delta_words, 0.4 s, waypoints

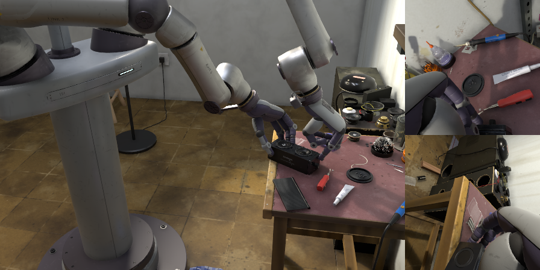R 191 578 964, 31 82 -48, 73 12 67, 46, tips 18 17 137, 25 80 138, 6 80 137, -14 79 134. L 289 560 895, -16 99 3, -96 -16 25, 0, tips 24 -49 89, 23 -56 138, 5 -36 99, -11 -30 89. Camera 606, -2 48 88, 100 4 0

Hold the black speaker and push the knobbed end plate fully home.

R tipaway 0 close 14t501540489i498476493m500488496r500496499 L left 2 away 2 tipaway 1t500500500i499509497m500500500r500500500
